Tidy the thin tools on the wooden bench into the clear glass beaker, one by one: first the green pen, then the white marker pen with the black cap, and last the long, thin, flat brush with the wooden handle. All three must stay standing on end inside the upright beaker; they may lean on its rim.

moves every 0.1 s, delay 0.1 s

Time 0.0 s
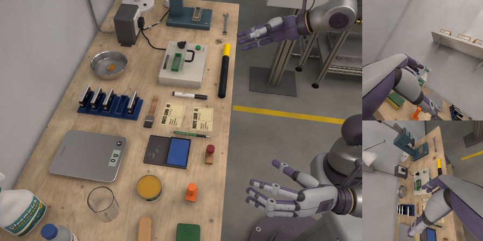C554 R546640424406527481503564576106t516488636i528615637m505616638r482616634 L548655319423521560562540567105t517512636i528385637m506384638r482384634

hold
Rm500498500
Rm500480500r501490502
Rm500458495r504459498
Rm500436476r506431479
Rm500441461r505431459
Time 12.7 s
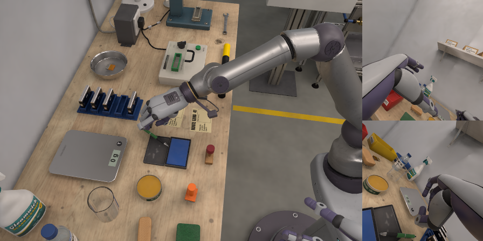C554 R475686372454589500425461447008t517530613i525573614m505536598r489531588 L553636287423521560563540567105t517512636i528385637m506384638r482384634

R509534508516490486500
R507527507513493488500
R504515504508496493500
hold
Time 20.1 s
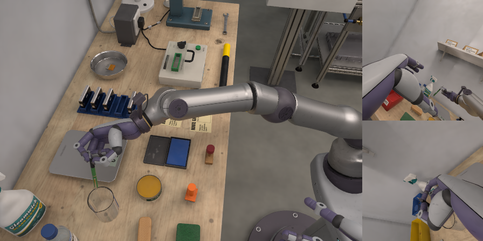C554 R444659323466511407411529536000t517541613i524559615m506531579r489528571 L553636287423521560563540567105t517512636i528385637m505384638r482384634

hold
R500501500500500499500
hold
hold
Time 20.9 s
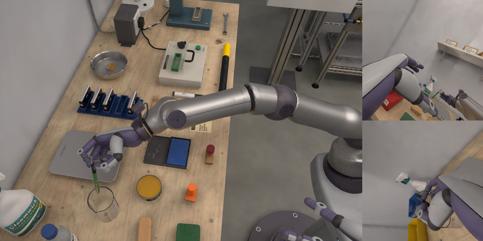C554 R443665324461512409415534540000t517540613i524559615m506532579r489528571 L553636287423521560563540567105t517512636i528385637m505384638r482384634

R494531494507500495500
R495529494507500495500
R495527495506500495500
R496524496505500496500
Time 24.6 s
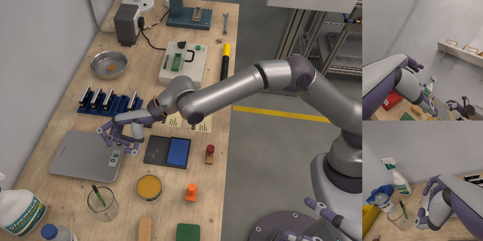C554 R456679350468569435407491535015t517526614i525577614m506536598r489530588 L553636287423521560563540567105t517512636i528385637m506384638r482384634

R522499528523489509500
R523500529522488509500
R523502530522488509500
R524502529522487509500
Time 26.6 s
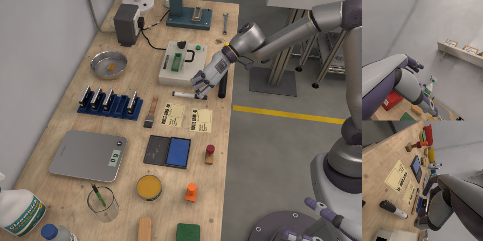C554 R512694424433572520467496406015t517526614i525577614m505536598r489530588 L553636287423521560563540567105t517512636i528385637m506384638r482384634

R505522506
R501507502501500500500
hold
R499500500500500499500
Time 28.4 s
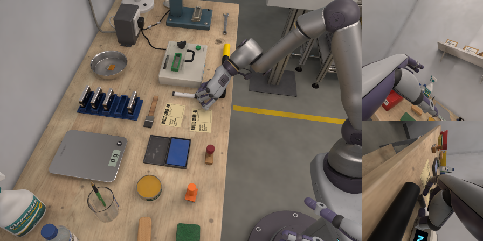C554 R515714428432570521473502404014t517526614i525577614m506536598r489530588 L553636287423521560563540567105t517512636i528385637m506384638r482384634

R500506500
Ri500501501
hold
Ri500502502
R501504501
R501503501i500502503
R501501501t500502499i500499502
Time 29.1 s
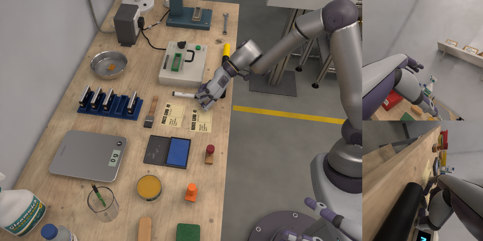C554 R515714428432570520472501404014t517526614i525576613m505536598r489530588 L553636287423521560563540567105t517512636i528385637m506384638r482384634

Rt500504498i500496501
Rt500504499i500495500
Rt500505499i500495500
Rt500504500i500495500
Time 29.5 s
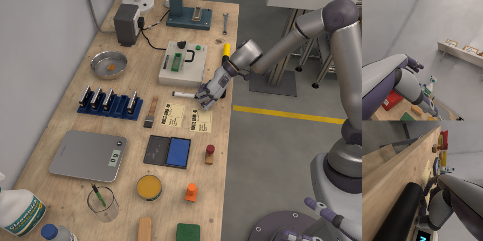C554 R515714428432570521472501404010t517529613i525573614m505536598r489530588 L553636287423521560563540567105t517512636i528385637m506384638r482384634

Ri500496500
Rt500502500i500496500
Rt500502500i500496501
Rt500503500i500496501
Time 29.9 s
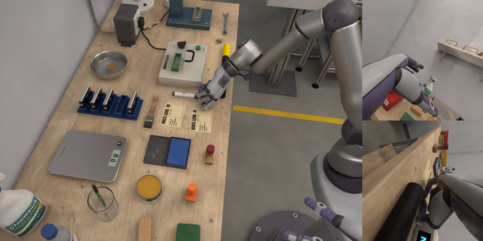C554 R515715428432570521472502404003t517533613i525568613m505536598r489530588 L553636287423521560563540567105t517512636i528385637m506384638r482384634

Rt500499500i500501501
Rt500502499i500499499m500500498r500500499
Rt501505497i500496496m500498495r500499495
R500500500t501507497i500493496m500498495
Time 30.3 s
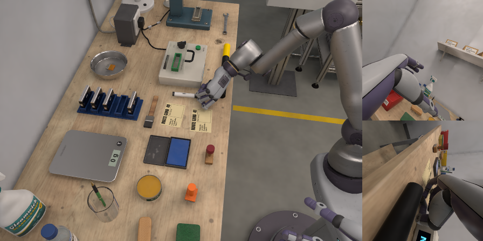C554 R515715428432570521472502404002t517533613i524566614m505536598r489530588 L553636287423521560563540567105t517512636i528385637m505384638r482384634

R500497500t501505498i500495497m500498495r500499495
R500493500t500503499i500497500m500498495r500499495
R500490500m500498495r500499495
R500489500t500502499m500498495r500499495
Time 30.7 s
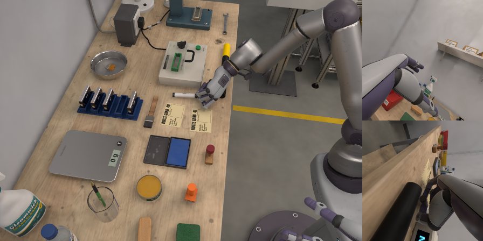C554 R516713428432570521472502404000t518536612i524565613m506533591r489529581 L553636287423521560563540567105t517512636i528385637m505384638r482384634

R500488500m500499495r500499495
R500487500m500499495r500499495
R500487500m500499495r500500495
R500487500
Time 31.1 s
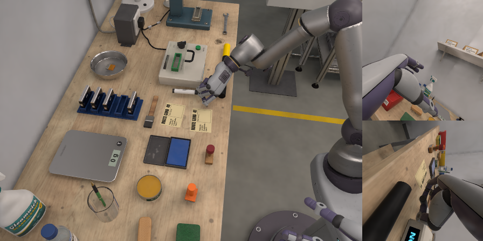C554 R516707428432570521472502404000t518536613i524565614m505532585r489528574 L553636287423521560563540567105t517512636i528385637m506384638r482384634

R500492500m500500496r500500497
hold
R500500500
hold
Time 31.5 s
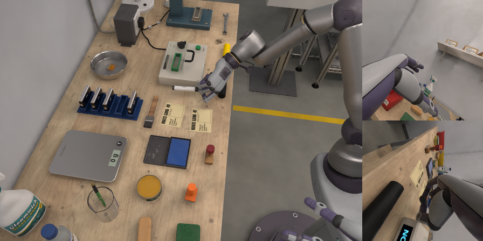C554 R516705428432570521472502404000t518536613i524565614m506531580r489528571 L553636287423521560563540567105t517512636i528385637m506384638r482384634

R499498498499500501500
R493490489495503504500
R486480480490506506500
R481473473486508508500i500496498m500501499
R479470469483509509500
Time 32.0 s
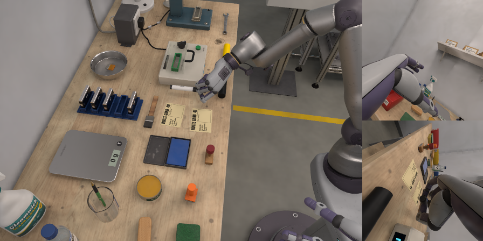C554 R512700424429568519468493405000t518536613i524565614m506531580r489528571 L553636287423521560563540567105t517512636i528385637m505384638r482384634

R479470467482510509500t500502499
R479473468483510509500t500503498i500495497
R479474468483510508500t500504498i500494497
R479475467483510507500t500505497i499493496
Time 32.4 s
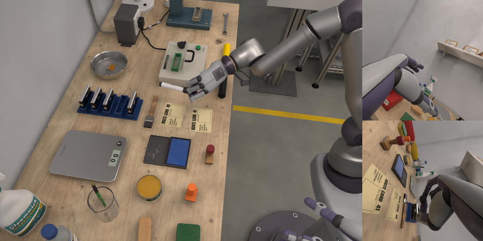C554 R503687410423563512458465417000t518536613i524565614m505532579r489528571 L553636287423521560562540567105t517512636i528385637m505384638r482384634

R480476467483510507500m500500499
R480478468483510506500t501506497i500493496
R479479467483510505500
R479481467483511504500
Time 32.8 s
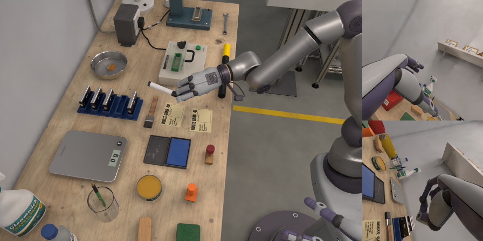C554 R493676395419558508451441436000t517536613i524565613m505532579r489528571 L553636287423521560562540567105t517512636i528385637m505384638r482384634

R479482467482511503500
R479483467482512503500
R479484467482512502500
R479485466481513501500
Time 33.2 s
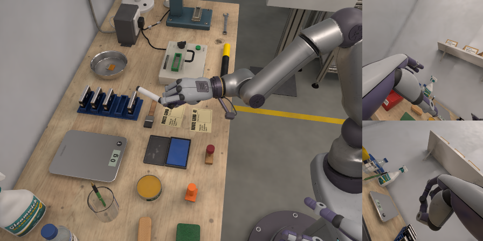C554 R483667378417556507445423467000t517536613i524565613m505532579r489528571 L553636287422521560562540567105t517512636i528385637m505384638r482384634

R480487467479513500500
R480488466478513499500
R481490467478514498500
R481492466476514498500
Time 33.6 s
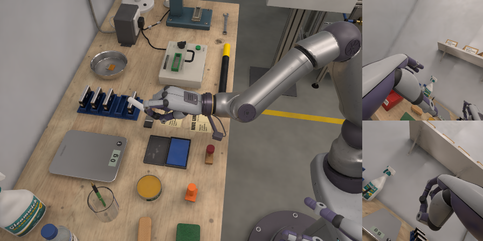C554 R474662364419558505442419504000t517536613i524565613m505532579r489528571 L553636287422521560562540567105t517512636i528385637m506384638r482384634

R482493467475513497500
R482495467475512496500
R483496468474511496500
R484498469473510496500
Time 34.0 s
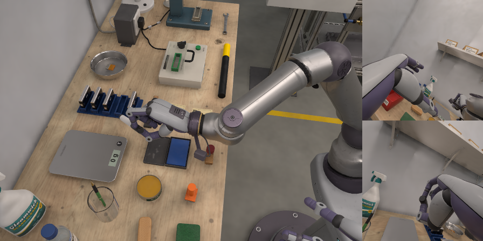C554 R467659351422562499442429539000t517536613i524565613m505532579r489528571 L553636287422521560562540567105t517512636i528385637m506384638r482384634

R484499471473508495500
R484500470473507495500
R484501471473506495500
R484502471472505495500
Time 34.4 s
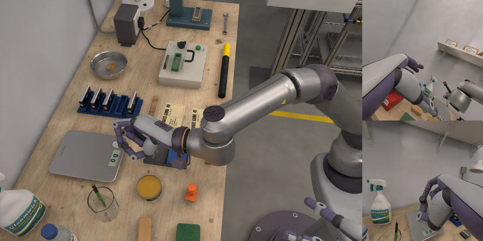C554 R459659335426564481446460574000t517536613i524565613m505532579r489528571 L553636287422521560562540567105t517512636i528385637m505384638r482384634

R484504472472503495500
R485505472473501495500
R486505476475500496500
R489503480480499498500
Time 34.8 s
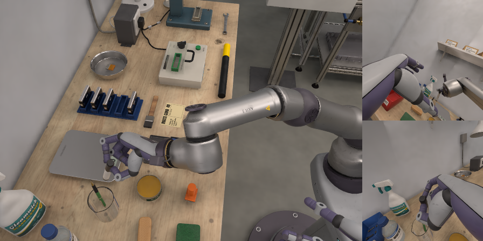C554 R452661321430558459448498586000t517536613i524565613m505532579r489528571 L553636287423521560562540567105t517512636i528385637m506384638r482384634

R494501488488499499500
hold
Rt500504497i499494496
Rt500502498i500497498r500500499
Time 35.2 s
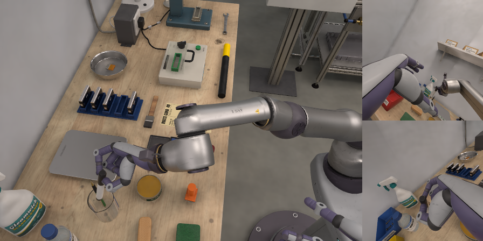C554 R450661317431553450448512585000t517537613i524565613m506532579r489528571 L553636287423521560563540567105t517512636i528385637m505384638r482384634

R500501500t500501498
R500507499502500499500t500501499
R500515498504499498500
R499524496506500497500
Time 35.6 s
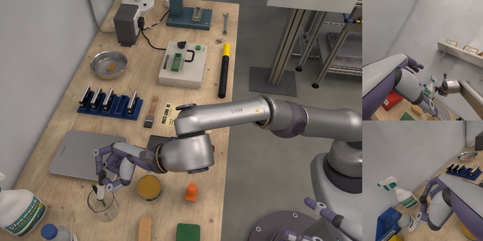C554 R450664316432554451448511585000t517536613i524565613m505532579r489528570 L553636287423521560563540567105t517512636i528385637m505384638r482384634

R498529495506501497500
R497530493506501498500
R497529495507501498500
R497528495507501498500
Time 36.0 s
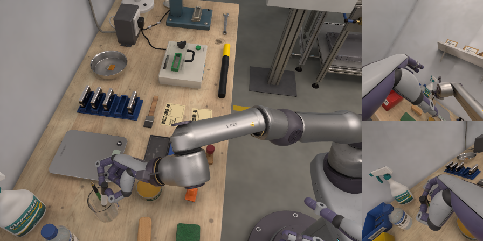C554 R450674315433560456448506586000t517536613i524565613m505532579r489528570 L553636287423521560563540567105t517512636i528385637m506384638r482384634

R497525496505501498500
R498520498503501499500
R499516499
R500511500501500500500
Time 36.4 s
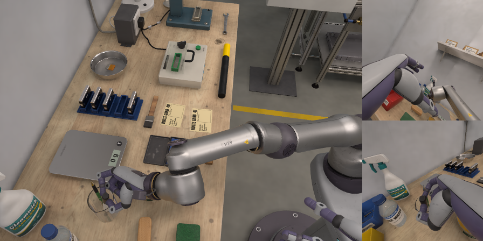C554 R449687313435565462450500586000t517536613i524565613m505532579r489528570 L553636287423521560563540567105t517512636i528385637m506384638r482384634

R500509500
R500505500
hold
hold
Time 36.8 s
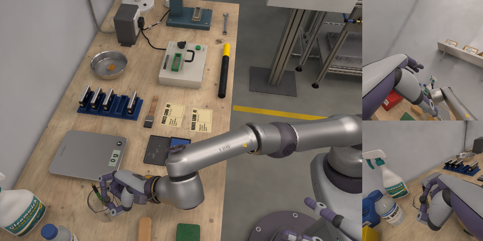C554 R449689313435565462450500586000t517536613i524565613m506532579r489528570 L553636287423521560563540567105t517512636i528385637m505384638r482384634

hold
hold
Rt500501499i500498499
Rt500500499i500499500
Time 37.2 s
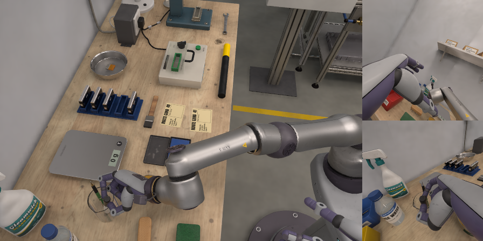C554 R449690313435565462450500586000t517536613i524565613m505532579r489528570 L553636287423521560563540567105t517512636i528385637m505384638r482384634

Rt500499500i500501500
Rt500498500i500502500
Rt500497501i500502500
Rt500497500i500503500
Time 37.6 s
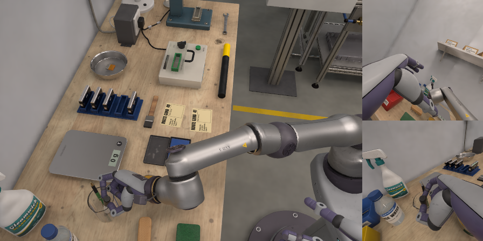C554 R449690313435566462450500586000t517535613i525567614m505532579r489528570 L553636287423521560563540567105t517512636i528385637m505384638r482384634

Rt500493500i501508500m500500506r500500506
Rt500492501i501509500m500502512r500501510
Rm500502513r500502512
Rm500503512r500502510
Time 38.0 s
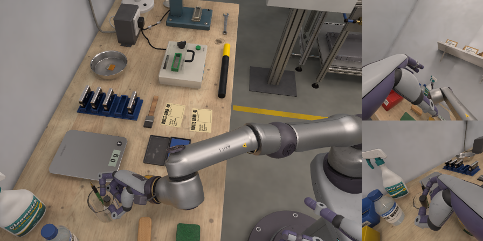C554 R449690313435566462450500586010t517527614i525575614m506533587r489528577 L553636287423521560563540567105t517512636i528385637m505384638r482384634

Rm500503509r500502508
Rr500501506
hold
hold
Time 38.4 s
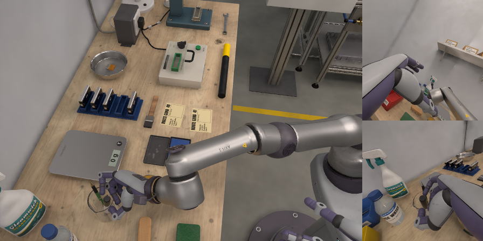C554 R449690313435565462450500586015t517525614i525577614m505536598r489530588 L553636287423521560563540567105t517512636i528385637m505384638r482384634

R506490509502499499500t500497502i500504501m500500501
R512480520506498498500
R516478533512495496500t500497501i500504500
R516487541518492494500
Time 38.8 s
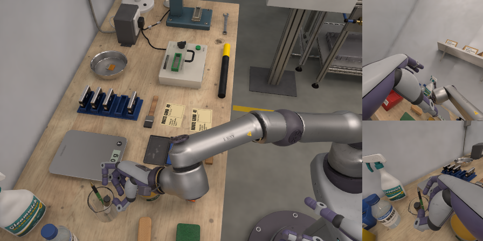C554 R452684319437569465447495585019t517523616i526580615m506536598r489530588 L553636287423521560563540567105t517512636i528385637m505384638r482384634

R513494546522491493500
R509502544524491492500
R507506543524491491500
R507507542524491490500
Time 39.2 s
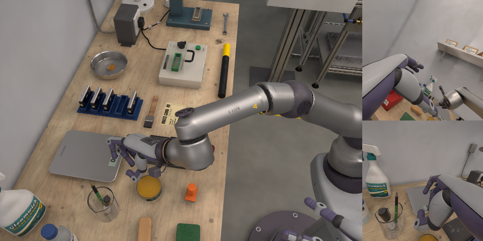C554 R458684342450586486433473569020t517522616i526581614m506536599r489530588 L553636287423521560563540567105t517512636i528385637m505384638r482384634

R506509542523491490500
R506511542523490490500
R506512543523490489500
R507512542523491489500
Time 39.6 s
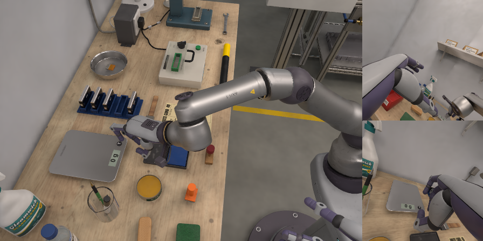C554 R461689362465593512419464547020t517522616i526582614m505536599r489530588 L553636287423521560563540567105t517512636i528385637m505384638r482384634

R507513542523491488500
R507515542522491487500
R507517542522491487500
R507516541522491487500
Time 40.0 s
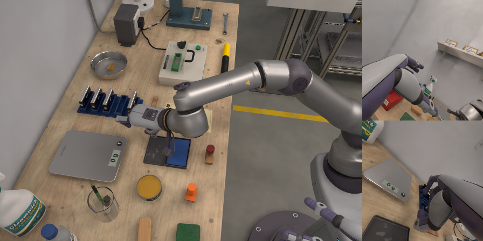C554 R465694379477590536409467525020t517522616i526582614m505536599r489530588 L553636287423521560563540567105t517512636i528385637m506384638r482384634

R507517541521491486500
R507518540520491486500
R506517535518492487500
R505514528514494489500
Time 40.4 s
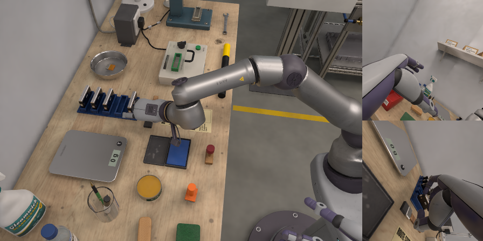C554 R468701398488579560402482503020t517522616i526582614m506536599r489530588 L553636287423521560563540567105t517512636i528385637m505384638r482384634

R503507516508497494500
R501502505
hold
hold
hold
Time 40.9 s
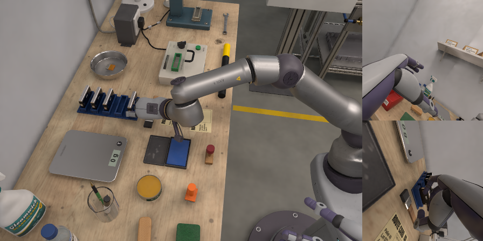C554 R469704404491573568401490498020t517522616i526582614m506536599r489530588 L553636287423521560563540567105t517512636i528385637m506384638r482384634

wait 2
R500509500
R499517500
R499520500
R499517499
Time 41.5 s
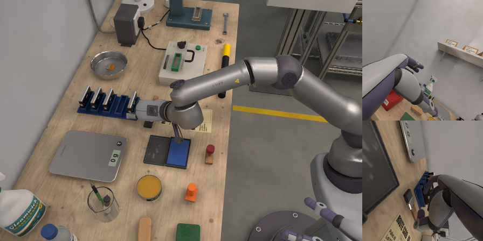C554 R469709404491573567401490498020t517522616i526582614m506536599r489530588 L553636287423521560563540567105t517512636i528385637m506384638r482384634

R499515500
R500513500
R500510500
R500508499
